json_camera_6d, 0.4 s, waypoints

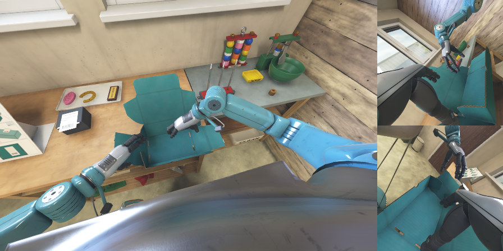R -20 32 563, -3 44 90, -98 17 -11, 96, tips 15 -12 123, 21 105 125, 4 106 125. L -202 99 484, 16 -1 99, -51 85 10, 96, tips 15 12 123, 21 -106 124, 4 -106 126. Base. Head -15 57. Camera 607, 0 -54 -84
{"right": {"position": [-0.020, 0.032, 0.563], "rotation": [0.199, 0.882, -0.428, -0.980, 0.165, -0.115], "gripper": 0.096, "thumb": [0.015, -0.012, 0.123], "index": [0.021, 0.105, 0.125], "middle": [0.004, 0.106, 0.125]}, "left": {"position": [-0.202, 0.099, 0.484], "rotation": [0.842, 0.523, -0.133, -0.514, 0.852, 0.097], "gripper": 0.096, "thumb": [0.015, 0.012, 0.123], "index": [0.021, -0.106, 0.124], "middle": [0.004, -0.106, 0.126]}, "base": [0.000, 0.000, 0.000], "head": [-0.270, 0.998]}

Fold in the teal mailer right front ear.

{"right": {"position": [0.082, 0.059, 0.538], "rotation": [0.191, 0.903, -0.386, -0.973, 0.124, -0.192], "gripper": 0.096, "thumb": [0.015, -0.012, 0.123], "index": [0.021, 0.105, 0.124], "middle": [0.004, 0.106, 0.125]}, "left": {"position": [-0.166, 0.060, 0.520], "rotation": [0.574, 0.772, -0.272, -0.811, 0.581, -0.060], "gripper": 0.095, "thumb": [0.015, 0.012, 0.123], "index": [0.021, -0.105, 0.124], "middle": [0.004, -0.106, 0.126]}, "base": [0.000, 0.000, 0.000], "head": [-0.270, 0.998]}
